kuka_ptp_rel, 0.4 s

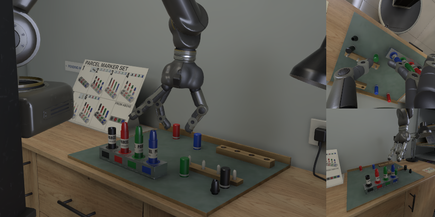R joints 55 24 13 123 -16 43 -143, 380 -283 186, -1 7 -100, -5 100 7, 39, tips 0 -32 176, 30 123 159, 0 30 178, -30 124 157. Torso joints 861. Base. Camera -653 -564 480, 93 29 -23, 31 -95 2

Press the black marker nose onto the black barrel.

PTP_REL {A1 5.91, A2 7.75, A3 -3.61, A4 -7.42, A5 -0.22, A6 -0.60, A7 -2.72}
SET_index({index_x 0.0, index_y 1.6, index_z -1.2})
